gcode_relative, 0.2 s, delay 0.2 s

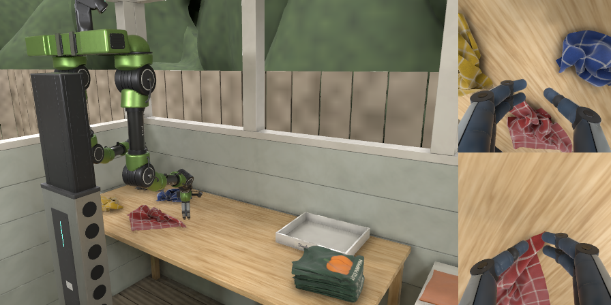R 425 -118 862, 0 0 -100, -77 -64 0, 20, tips 0 -18 144, 12 19 145, -12 19 146. L 515 310 939, 0 0 -100, 74 -67 0, 26, tips 0 23 146, 12 -20 146, -12 -21 146. Base. Camera -890 -1408 1659, 77 59 -25, 60 -80 -2

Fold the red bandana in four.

T1 G91 G1 X-0.3 Y0.5 Z-0.2 A0.0 B0.0 C0.0 S26.0
T2 G91 G1 X0.0 Y0.0 Z0.0 A0.0 B0.0 C0.0 S26.3
